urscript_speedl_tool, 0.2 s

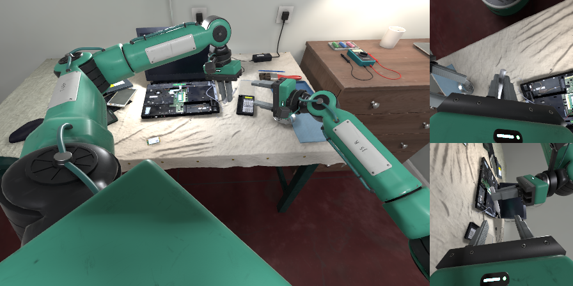R 137 387 545, -71 26 65, -19 -97 17, 60. L 42 418 565, 19 97 -14, -86 23 45, 11. Camera 578, 0 76 65, 100 0 0

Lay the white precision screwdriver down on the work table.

speedl(in_tool([-0.004, 0.000, -0.177, 0.02, 0.03, 0.01]), a=5) # right
rq_move(82) # right
speedl(in_tool([0.021, 0.054, 0.069, -0.17, -0.14, -1.09]), a=5) # left
rq_move(254) # left
